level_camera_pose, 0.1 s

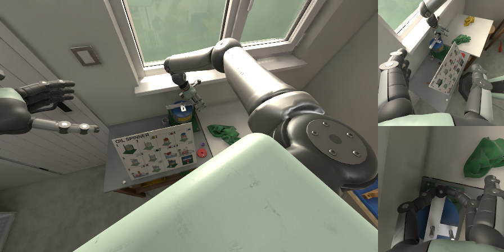R 40 625 620, 39 90 19, 51 -4 -86, 19, tips 0 -19 144, 23 89 140, 0 18 146, -23 85 141. L -290 252 219, 53 59 61, 65 18 -74, 126, tips 0 76 145, 23 -74 147, 0 -74 147, -23 -74 147. Base. Camera 838, 0 84 55, 100 0 0
R510656405539590519551496414019t500500500i500500500m500500500r500500500 L427563305553559561565518426126t500500500i500500500m500500500r500500500 B500500500

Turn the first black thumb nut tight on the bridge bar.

R510656405542590514540496408005t500521490i500496502m500468483r500495503
